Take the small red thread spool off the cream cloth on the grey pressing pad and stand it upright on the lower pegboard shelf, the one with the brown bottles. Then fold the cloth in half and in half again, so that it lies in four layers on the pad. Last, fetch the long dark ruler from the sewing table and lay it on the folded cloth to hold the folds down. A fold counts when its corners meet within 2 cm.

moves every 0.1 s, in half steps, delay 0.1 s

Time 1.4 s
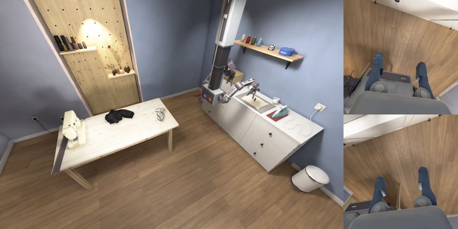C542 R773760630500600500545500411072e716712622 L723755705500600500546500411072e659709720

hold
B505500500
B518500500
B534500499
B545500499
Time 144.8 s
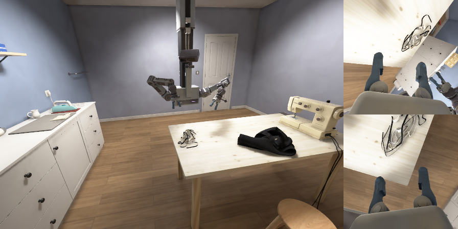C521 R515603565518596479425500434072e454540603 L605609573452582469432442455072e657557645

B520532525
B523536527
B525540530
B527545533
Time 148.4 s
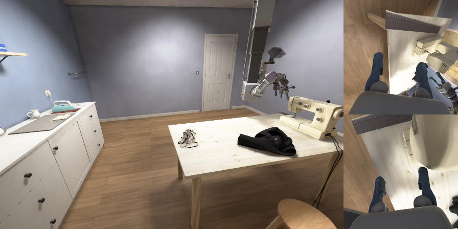C521 R803602606527596503511500401072e738540578 L847610685498582442498442418072e818557769

hold
hold
hold
hold
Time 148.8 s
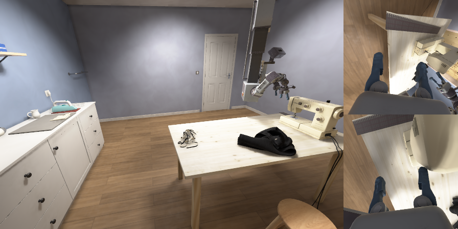C521 R804602607527596503511500401072e738540578 L848609686498582442498442418072e818557769

hold
hold
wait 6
L501506497500500500486
L503518491500500500471
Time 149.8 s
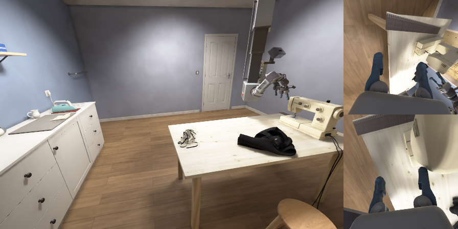C521 R804602607527596503511500401072e738540578 L848609686498582442498442418072e818557769

L512542477498498501500
L518568465496496499464
L525592452494496500500
L529606447494496500466
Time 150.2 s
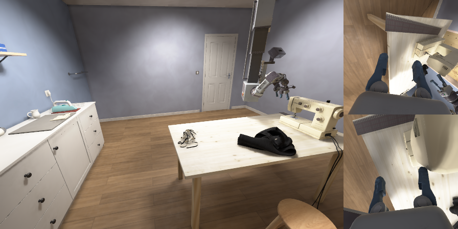C521 R804602607527596503511500401072e738540578 L850616682499581442499442419044e823558765

L530614442494494500500
L532616442494494500475
L531618440493494498500
L531618440493494498500
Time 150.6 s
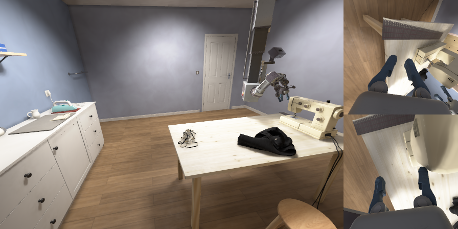C521 R804602607527596503511500401072e738540578 L855634673500579439501439421008e834563754

L529616445493494498500
L526612450493494498500
L520604464
L514592477
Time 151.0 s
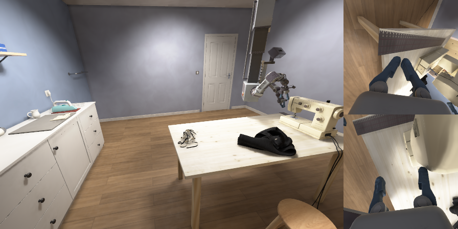C521 R804602607527596503511500401072e738540578 L859653664502577437503437423002e841574743

L507574487
L503556495
L502536499
L501520502
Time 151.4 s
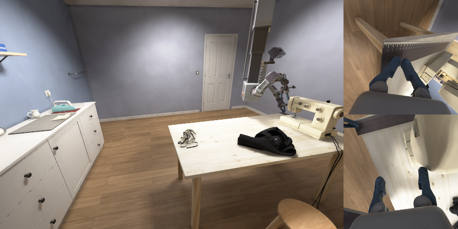C521 R804602607527596503511500401072e738540578 L861664662502577436503436423002e843581739

L501510502
hold
hold
L500510506
L500510513
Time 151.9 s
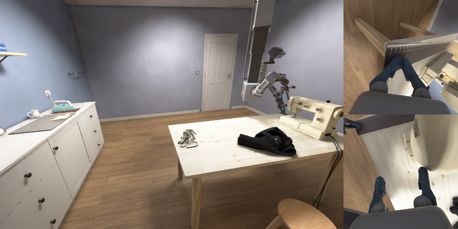C521 R804602607527596503511500401072e738540578 L861665662503576435503435424000e843581739

L500510525
L497510537e494508529
L495510544
L495510545
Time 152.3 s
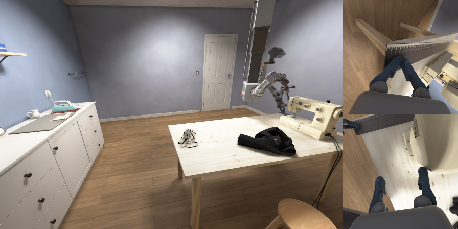C521 R804602607527596503511500401072e738540578 L861665666503576435502435424000e842581743

L496510541
L498508532
L498504521
L498496515501500502510
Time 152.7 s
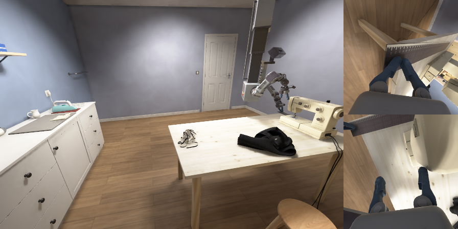C521 R804602607527596503511500401072e738540578 L861665671503576435502435424000e841581747

L497484516496500501500
L498472520490500501515
L498474528477500499500
L500484534466500498509
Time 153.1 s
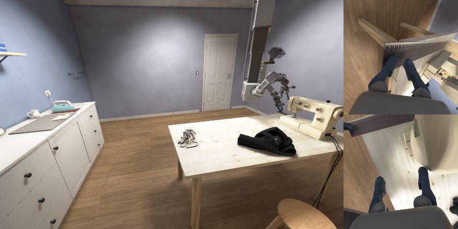C521 R804602607527596503511500401072e738540578 L860662674502573432503432427016e839580752

L498496540458500499500
L499500544451500499510
L500500546449500499500
L499502549449498497510
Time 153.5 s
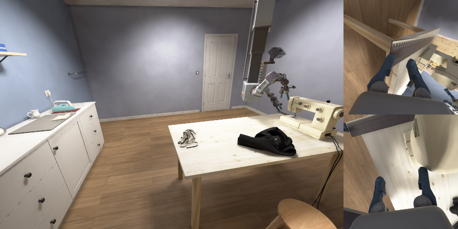C521 R804602607527596503511500401072e738540578 L860661680503554416502416446030e834587762

L499502549449498497500
L499502549449500497508
L500504540449500497500
L500508532449500497506
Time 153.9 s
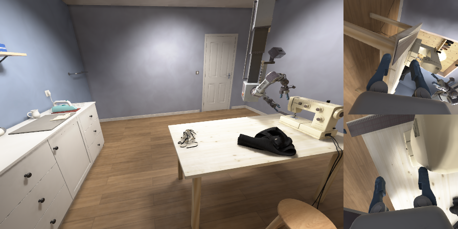C521 R804602607527596503511500401072e738540578 L860661687504529404501404471042e830597767

L499512517449500497500
L497516505449500497506
L497516497447500498500
L496516493447502498504
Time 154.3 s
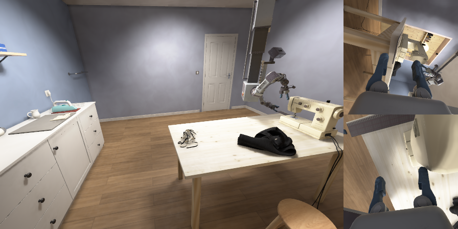C521 R804602607527596503511500401072e738540578 L860663689503501400500400499052e827615761

L496516493449502497500e420658414
L496522499453498498500
L495524506465494501500
L497522509474494504500
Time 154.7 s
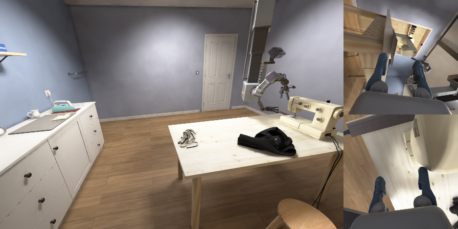C521 R804602607527596503511500401072e738540578 L860665688502475403497403524055e815637748

hold
hold
hold
hold
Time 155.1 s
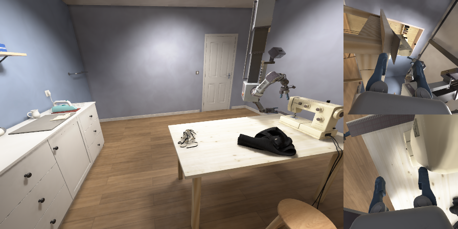C521 R804602607527596503511500401072e738540578 L860667689504469405499405531055e812641744

hold
L500500494500500500491
L500500485500500500482
L500500468
L501500449500498500481
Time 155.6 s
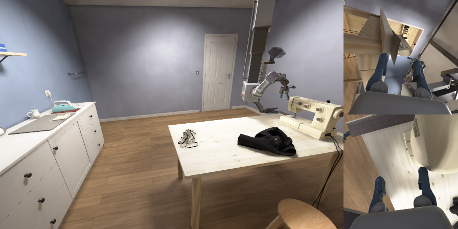C521 R804602607527596503511500401072e738540578 L860667687504469405499405531044e813641743

L501500437
L502500434500498500495
L500500441
L502500453
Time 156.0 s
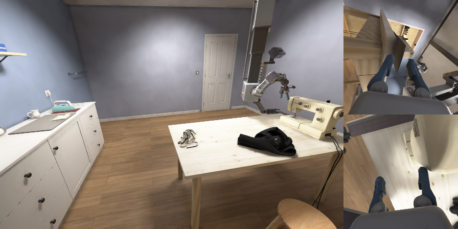C521 R804602607527596503511500401072e738540578 L860667678505469405498405531026e814641738

L502500466
L502500479500500500500
hold
hold
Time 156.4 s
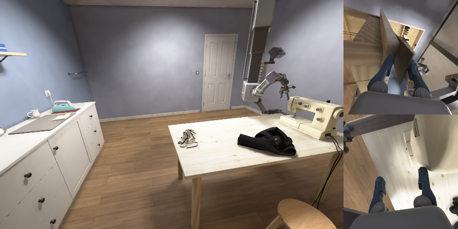C521 R804602607527596503511500401072e738540578 L860667672505469405498405531026e815641735

hold
L500500500500500500474
hold
hold
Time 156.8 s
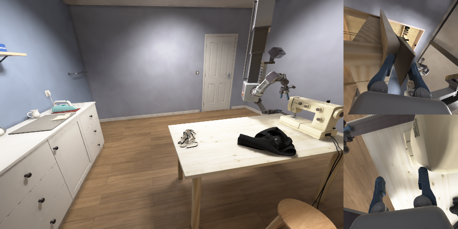C521 R804602607527596503511500401072e738540578 L860667672505469405498405531021e815641735

hold
hold
hold
hold
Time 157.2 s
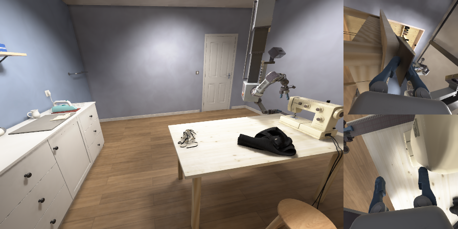C521 R804602607527596503511500401072e738540578 L860667672505469405498405531003e815641735

hold
hold
hold
L500500500
L500498500
